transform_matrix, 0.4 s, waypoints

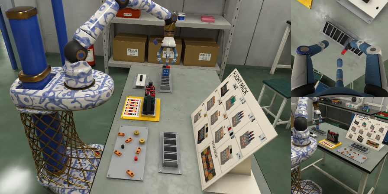R 519 254 130, 0 -26 -97, 2 97 -26, 65, tips 0 -40 147, 35 20 147, -35 21 146. Base. Camera 439 -1007 658, -3 85 -53, 100 6 4
matrix: -1.000 0.021 -0.004 0.519 0.021 0.966 -0.259 0.254 -0.001 -0.259 -0.966 0.130; gripper: 0.065; thumb: 0.000 -0.040 0.147; index: 0.035 0.020 0.147; middle: -0.035 0.021 0.146
base: 0.000 0.000 0.000

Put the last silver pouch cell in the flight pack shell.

matrix: -1.000 0.029 -0.007 0.518 0.030 0.965 -0.259 0.254 -0.001 -0.260 -0.966 0.101; thumb: 0.000 -0.041 0.147; middle: -0.036 0.021 0.146
